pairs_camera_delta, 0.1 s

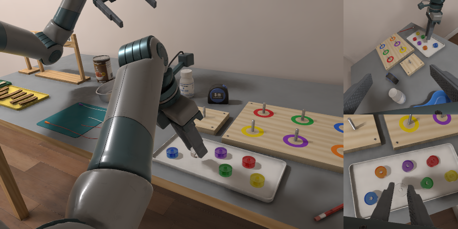R 57 77 625, 41 66 62, 57 35 -74, 29. L -113 -330 865, 67 70 -25, -74 59 -34, 128. Camera 413, -6 -88 -46

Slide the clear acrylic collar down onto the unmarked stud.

R: position x=+1 y=-50 z=+12 rotation rx=-0.2 ry=-2.3 rz=-1.1 grip=-29 | L: position x=+0 y=+0 z=+0 rotation rx=+0.1 ry=+0.0 rz=+0.0
